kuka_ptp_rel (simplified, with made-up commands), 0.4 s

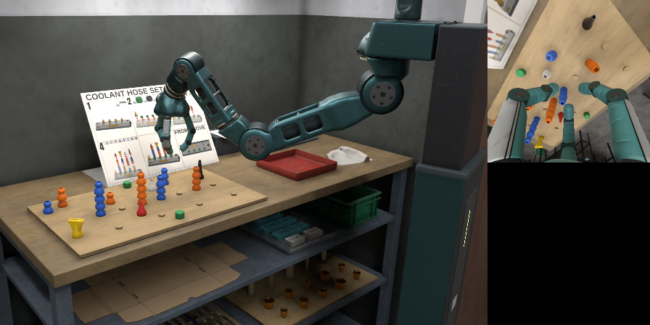R joints -29 59 86 -22 -108 -160, 579 232 146, 0 0 -100, -100 9 0, 37, tips 0 -27 152, 24 14 152, -23 13 152. Torso joints 558. Base. Camera -364 1249 548, 54 -78 -31, -82 -57 2

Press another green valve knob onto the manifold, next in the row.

PTP_REL {A1 -0.09, A2 0.16, A3 -2.71, A4 0.12, A5 3.25, A6 0.56}
GRIP(37.1)
